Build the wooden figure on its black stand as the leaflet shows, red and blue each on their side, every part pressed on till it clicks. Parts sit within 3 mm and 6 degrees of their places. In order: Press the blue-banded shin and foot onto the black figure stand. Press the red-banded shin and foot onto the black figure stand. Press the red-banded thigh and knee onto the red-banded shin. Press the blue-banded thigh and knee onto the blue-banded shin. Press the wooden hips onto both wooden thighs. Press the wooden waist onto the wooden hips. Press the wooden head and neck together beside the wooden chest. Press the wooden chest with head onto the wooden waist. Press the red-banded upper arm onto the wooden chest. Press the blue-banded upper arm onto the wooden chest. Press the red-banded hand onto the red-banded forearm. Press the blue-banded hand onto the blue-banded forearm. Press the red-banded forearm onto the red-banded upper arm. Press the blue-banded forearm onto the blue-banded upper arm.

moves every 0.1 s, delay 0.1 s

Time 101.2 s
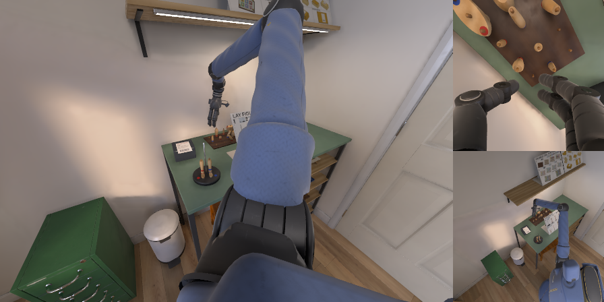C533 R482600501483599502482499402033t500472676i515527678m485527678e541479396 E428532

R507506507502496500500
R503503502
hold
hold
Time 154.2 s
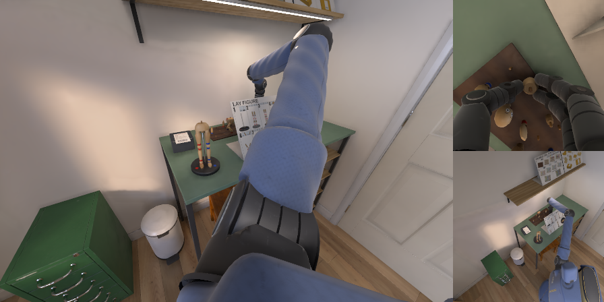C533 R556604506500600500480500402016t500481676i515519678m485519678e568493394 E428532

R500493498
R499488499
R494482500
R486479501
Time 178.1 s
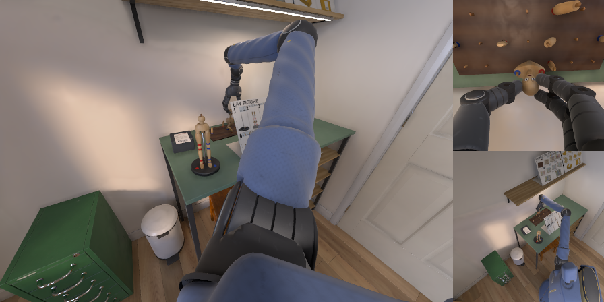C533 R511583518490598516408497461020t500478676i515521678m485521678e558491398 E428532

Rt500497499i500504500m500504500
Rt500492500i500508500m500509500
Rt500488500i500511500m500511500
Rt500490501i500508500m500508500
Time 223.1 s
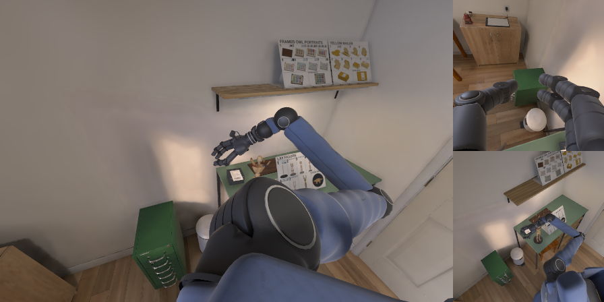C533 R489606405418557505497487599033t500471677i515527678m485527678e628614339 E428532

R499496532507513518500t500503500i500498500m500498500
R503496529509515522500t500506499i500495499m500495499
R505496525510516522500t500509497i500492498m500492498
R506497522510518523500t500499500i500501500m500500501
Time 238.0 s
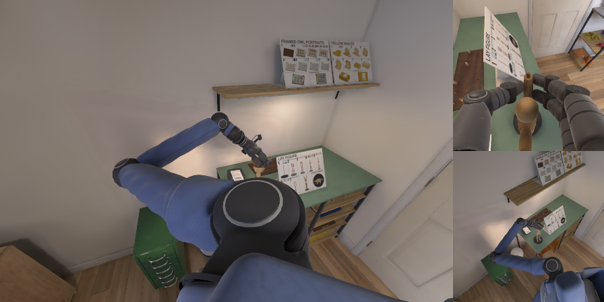C533 R560627424574567503501504400011t500482676i515514678m485516678e407598365 E428532

hold
R501502498501499501500t500523489i500483493m500478490
R501505498501498500500t500527487i500481492m500476489
R500506498
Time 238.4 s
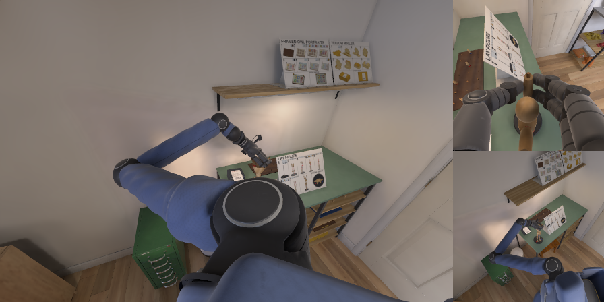C533 R560627424574567504501504400010t500482676i515514678m485516678e407598365 E428532

R500508498t500527487m500476489
R500509499
R500510499t500527486i500479490m500477490
hold
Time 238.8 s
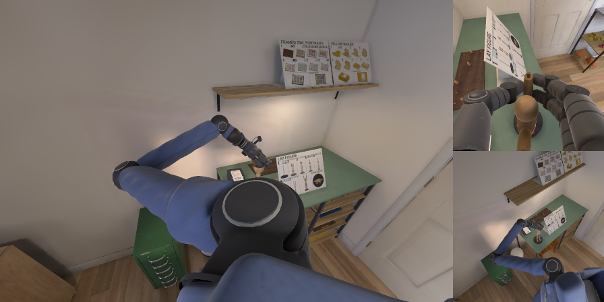C532 R560628425575566505503505400009t500483676i515513677m485516677e406600365 E428532

hold
R499501498500500501500i500485493
R499497497t500515492i500489495m500487494
Rm500487495
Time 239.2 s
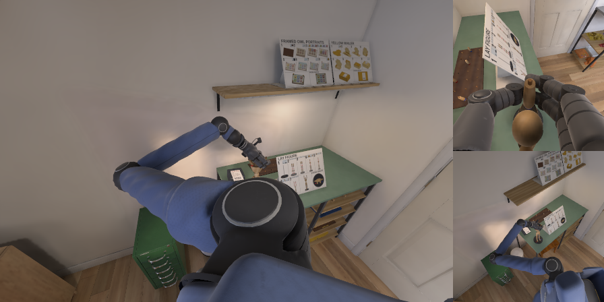C533 R560631424574567505503504400000t500494671i515503673m485505674e406600364 E428532

Rt500488506i500504505m500504505
R500499498m500503504
R500501499i500503504m500501503
Rt500508497i500498498m500495497
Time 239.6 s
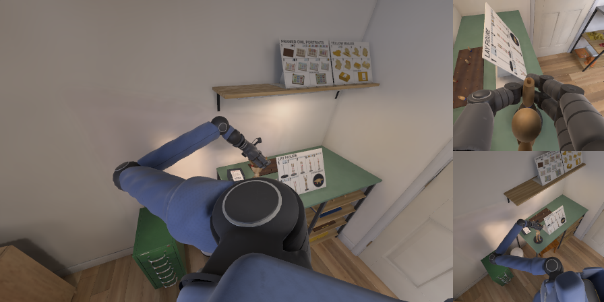C533 R560631424574567505503504400001t500485676i515506677m485509679e406601364 E428532

R499497499t500522490i500488493m500485492
R499494498t500529485i500482490m500478488
R499495498t500523488i500486493m500477488
Rt500520489i500485493m500482491
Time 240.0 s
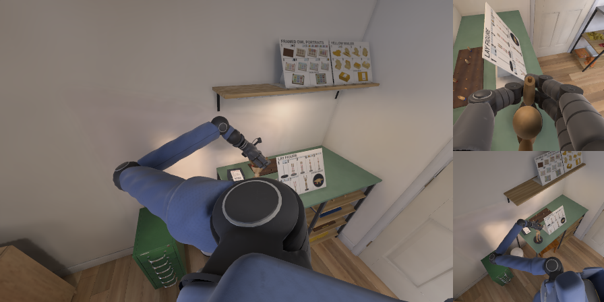C533 R560630424574567505503504400000t500493673i515502675m485505676e406600364 E428532

hold
Rt500520489
hold
R501498499
R503498499500500501500m500483491
R505499499500500502500
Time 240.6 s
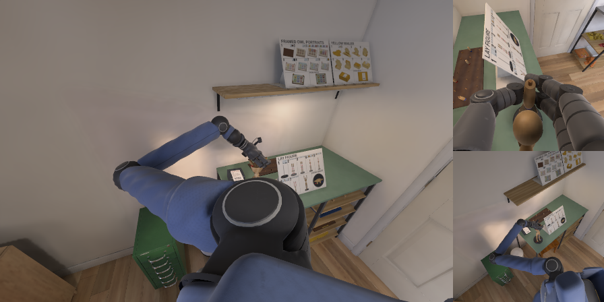C533 R560630424574567505503504400000t500494673i515502675m485503676e406600364 E428532

R507500499500500503500i500484492
R508500500500500503500
R507500499
R506499499500500502500
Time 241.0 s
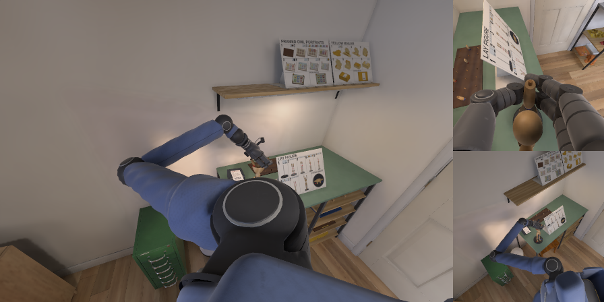C533 R563631425572569505503504400000t500494673i515502675m485503676e409598368 E428532

R505499499500500502500
R504499499
R503499498500500501500i500485493m500484492
R503499498t500514493i500489495m500488495
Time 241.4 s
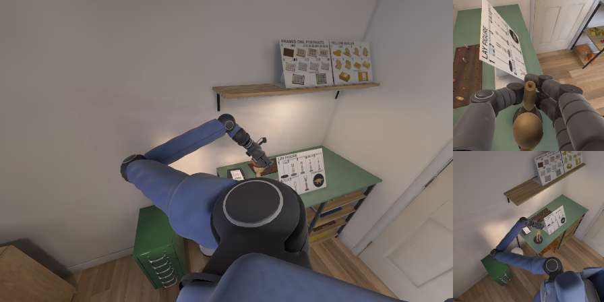C533 R565631425571571504503503400000t500494673i515502675m485503675e411597371 E428532

Rt500509496i500493497m500493497
Rt500509496i500494497
Rt500512494i500491496m500490495
Rt500516492i500488495m500488494
Rt500518490i500486493m500486492
Rt500520488i500484492m500483491
Rt500520488
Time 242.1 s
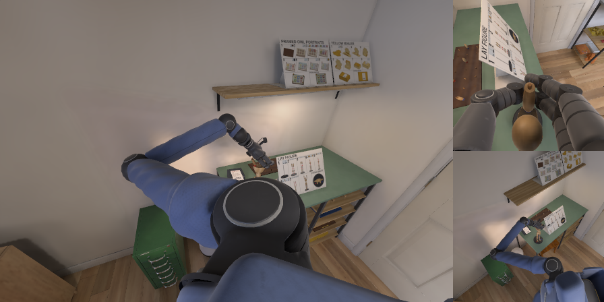C533 R565632425570571504503503400000t500494673i515502675m485502676e411597372 E428532

Rt500517490i500487493m500487493
Rt500503496i500500498m500500498
Rt500485502i500517502m500517502
Rt500476503i500526503m500525503
Rm500523503
Ri500514502
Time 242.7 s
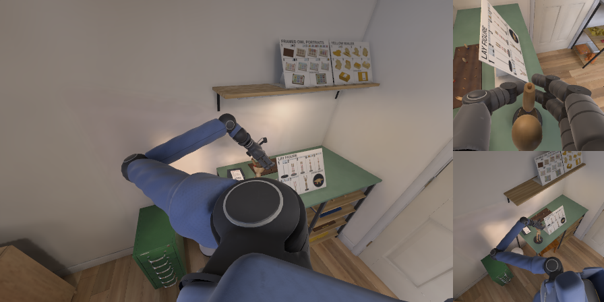C533 R565632425570571504503503400025t500475676i515523678m485523678e411597372 E428532

Rt500496501m500505500
Ri500501500
R500498498
R499497498500500499500
R496496498500500497500
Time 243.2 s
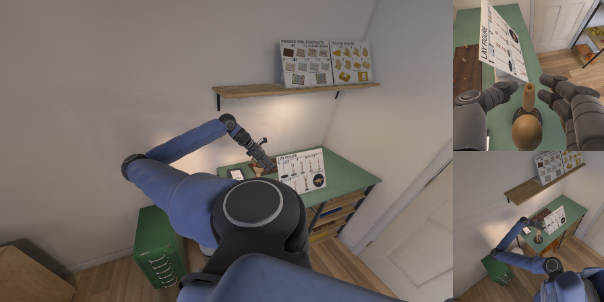C533 R565631425570571504503503400034t500471677i515527678m485527678e411597371 E428532

R493494498499501495500t500501500i500499500m500499500
R490492498499501493500
R489492498499501492500
R490493498499500493500
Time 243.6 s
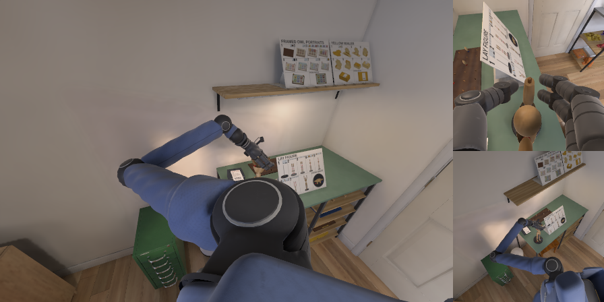C533 R562629424576565503502502400033t500472677i515527678m485527678e407602364 E428532

R493494498499500495500
R497496498499501497500
hold
R502499499500500500500
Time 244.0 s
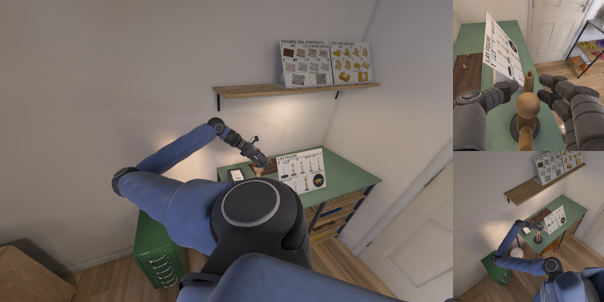C533 R559627424580560501501500400032t500472677i515527678m485527678e406605361 E428532

hold
R501498498
hold
Rt500503500i500497500m500497500
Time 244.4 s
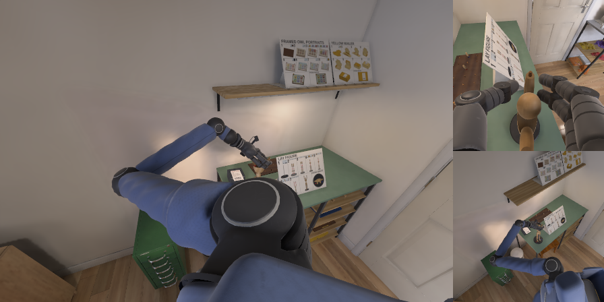C533 R559627424580560501502500400032t500472677i515527678m485527678e406605361 E428532

R500498498t500505500i500494500m500494500
R500497498t500505500
R500497498t500505500i500494500m500494500
Rt500505500i500494500m500494500
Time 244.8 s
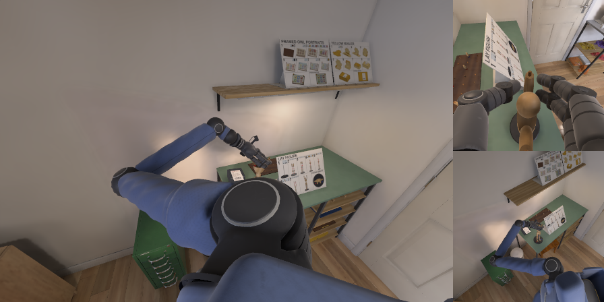C533 R559627424580560501502500400024t500476677i515522678m485522678e406605360 E428532

Rt500505500i500494500m500494500
Rt500505500i500494500m500494500
Rt500501500i500494500m500499500
Rt500503499i500498499m500497499
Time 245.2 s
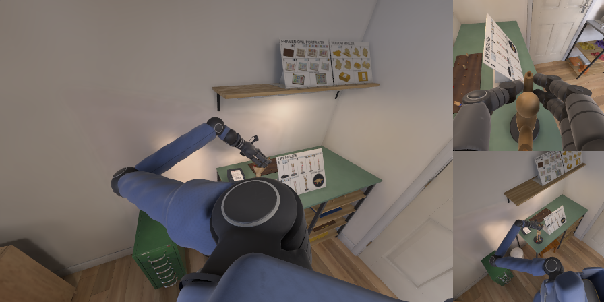C533 R559627424580560501502500400014t500480677i515516679m485517679e406605360 E428532

Rt500509496i500494497m500493497
Rt500515494i500490495m500488495
Rt500516493i500488495m500487495
Rm500487495
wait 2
R501497498
R501495498
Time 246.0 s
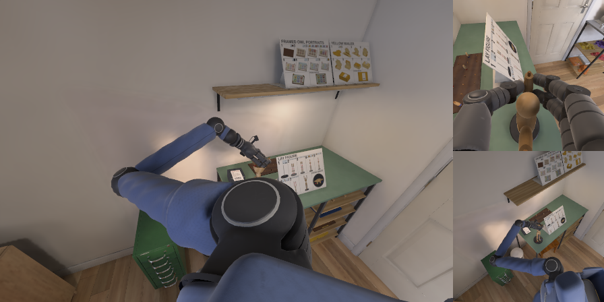C533 R559627424580560501501500400011t500482676i515515678m485516678e406605360 E428532

hold
hold
Rt500514494
R501497498t500507498i500495498m500494498
R501499499t500499500i500501500m500501500
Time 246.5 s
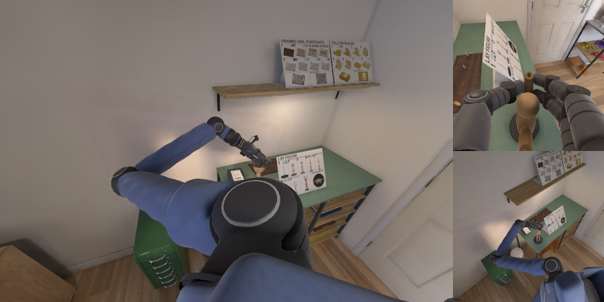C533 R559627424580560501501500400011t500482676i515515678m485516678e406604360 E428532

Rt500498500i500502500m500502500
Rt500497500i500503500m500503500
Rt500496500i500504500m500504500
Rt500492500i500509500m500509500
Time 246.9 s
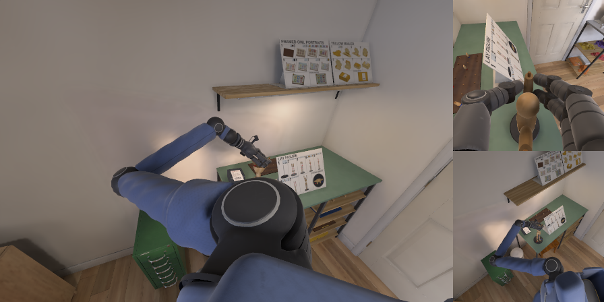C533 R559627424580560501502500400018t500479677i515518678m485519678e406605361 E428532

R501495498500500498500t500487500i500514500m500513500
R501489497500500495500
R500479497499500491500
R499469497498499488500
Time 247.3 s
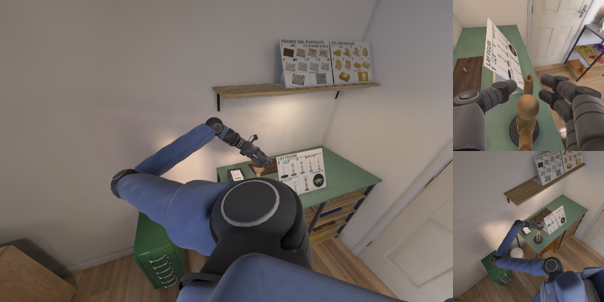C533 R559622424584555501501499400042t500467677i515531678m485531679e405608358 E428532

R497459496498499483500
R494451496499499478500
R488446495499499476500
R483443495498500474500
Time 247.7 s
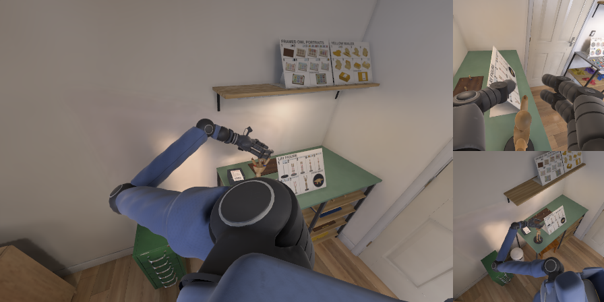C533 R557606423594534501503496400044t500466677i515532678m485532679e405617351 E428532

R477445494499501474500
R471446494500501474500
R466449492501501475500
R461452491502501475500
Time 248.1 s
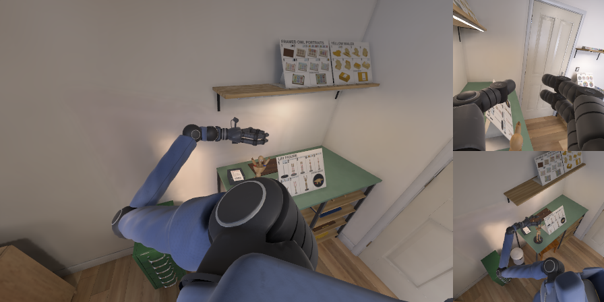C533 R544580421600495500500494400044t500466677i515532678m485532679e410638335 E428532

R456456489503501475500
R452460488504502476500
R449465486505502477500
R446469485506502477500
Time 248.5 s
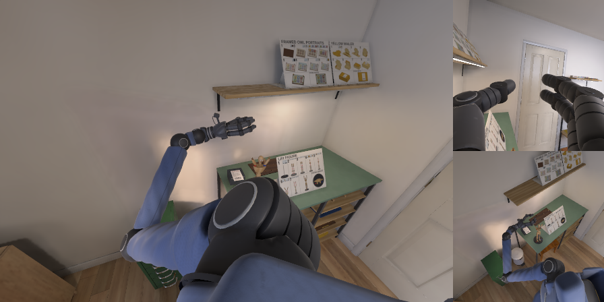C533 R524562418593464498497499400044t500466677i515532678m485532679e420655324 E428532

R443473484507502478500
R441477482508502479500
R440481480509501481500
R439485478510501482500
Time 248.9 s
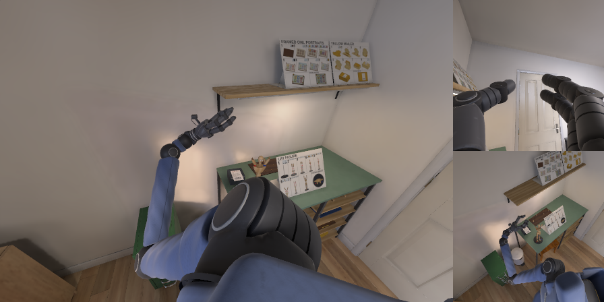C533 R499552411579440492497510401044t500466677i515532678m485532679e432668317 E428532

R438489476511500483500
R438493475512500483500
R438496473513499484500
R439498473514498485500
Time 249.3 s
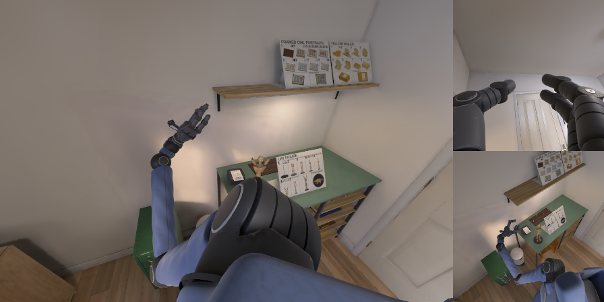C533 R475549403566427483501523403044t500466677i515532678m485532679e442675315 E428532

R440499472514497487500
R440500470515496487500
R440501468516494488500
R441501469517493489500
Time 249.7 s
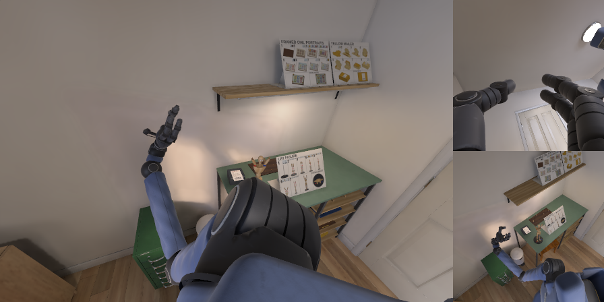C533 R446550391553420471515543411044t500466677i515532678m485532679e456681320 E428532

R442499469518492489500
R442497468518492488500
R444493467518491488500
R445490467519490488500
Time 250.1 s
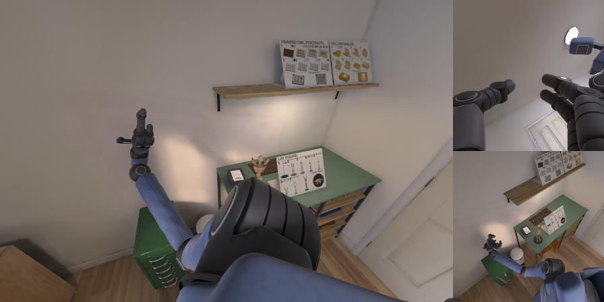C533 R421549378546421459533558426044t500466677i515532678m485532679e464679334 E428532

R447485467520490487500
R448482467520492486500
R452480469520494485500
R455480470520495484500e519454574
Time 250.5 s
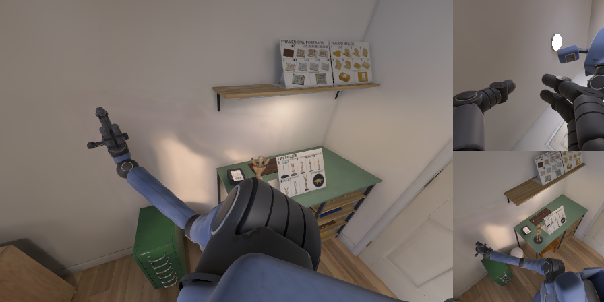C533 R399544365539427444554567449044t500466677i515532678m485532679e469667360 E428532

R459480472520498483500e520449572
R464482476520501483500e521446568
R468485480520503483500e522441565
R470488484519506482500e525437562
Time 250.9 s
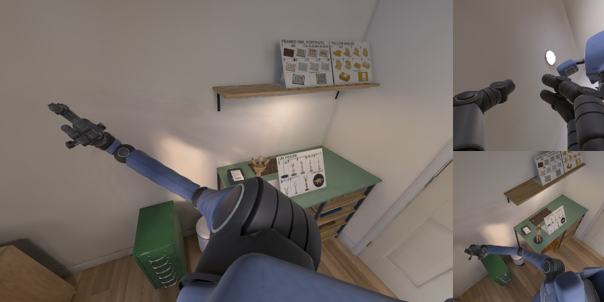C533 R382537355525436427570564469044t500466677i515532678m485532679e475646385 E428532

R472492488519508482500e526435557
R473496494520511481500e529434552
R474502502521514480500e533433547
R478510513521517479500e541435543
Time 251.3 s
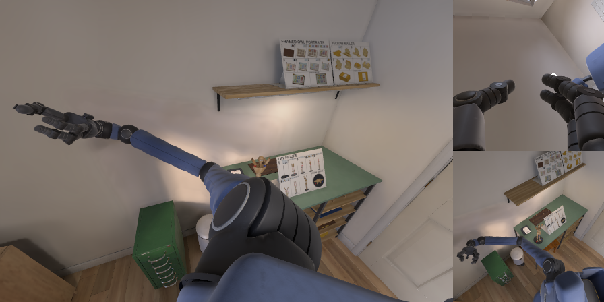C533 R369537353500454411582550474044t500466677i515532678m485532679e485622404 E428532

R484519523519520479500e551441537
R490526532517522479500e558449529
R497533537513522480500e561460521
R502540537508520482500e562469514
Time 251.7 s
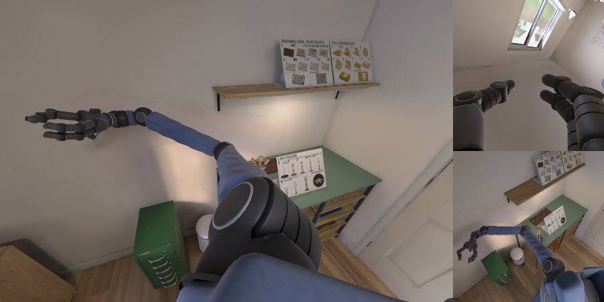C533 R363547363469476408586535462044t500466677i515532678m485532679e500606414 E428532

R507546532503516484500e565471509
R511546526499513486500e561467507
R515547517495510488500e554469504
R517546510492507490500e543471502
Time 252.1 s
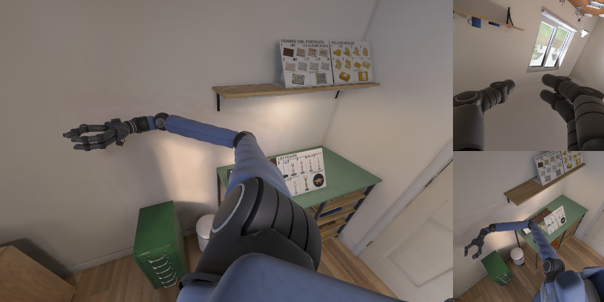C533 R366569377444487418581514443044t500466677i515532678m485532679e531590418 E428532

R518544504491504492500e531480500
R518538500491502494500
R515528497492501496500
R511517496494500498500
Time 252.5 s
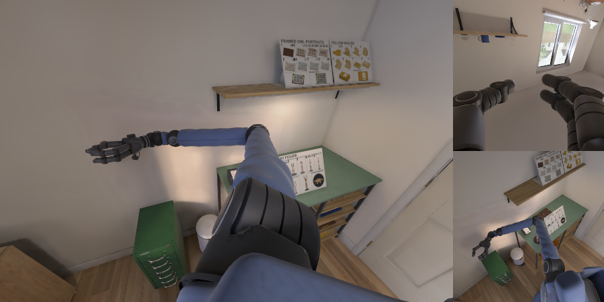C533 R372584378440483422579500439044t500466677i515532678m485532679e540584418 E428532

R507508497e504511497
hold
R501499498
hold
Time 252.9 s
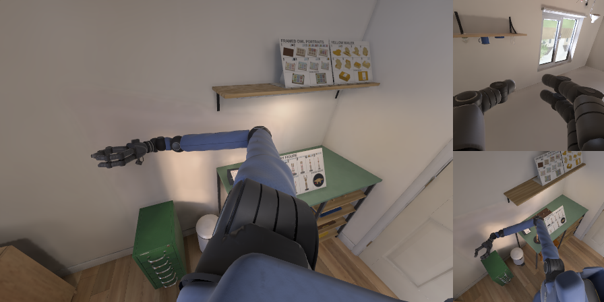C533 R374588378440481423579497439044t500466677i515532678m485532679e543586417 E428532

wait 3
B499499500
B497496499
B495493499
B493491499
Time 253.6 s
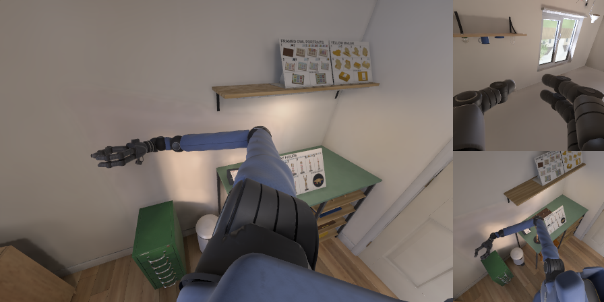C533 R375588378440481423579497439044t500466677i515532678m485532679e544586417 E428532

B491489498
B489486497
B487483497
B485481496
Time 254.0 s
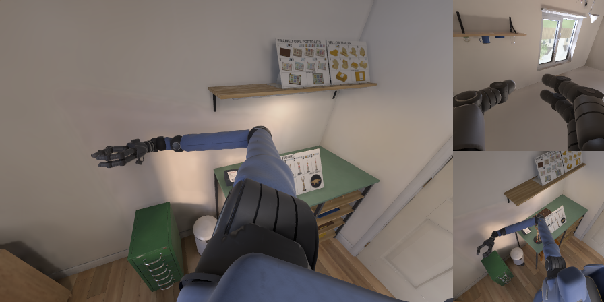C533 R375588378440481423579497439044t500466677i515532678m485532679e545586418 E428532

B484479496
B482477496
B480474495
B478472494
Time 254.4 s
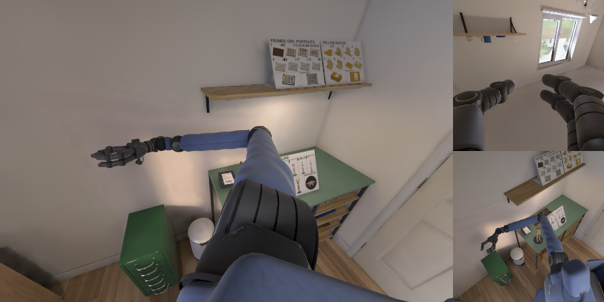C533 R375588378440481423579497439044t500466677i515532678m485532679e545586418 E428532

B476470494
B475469494
B474467494
B472464493
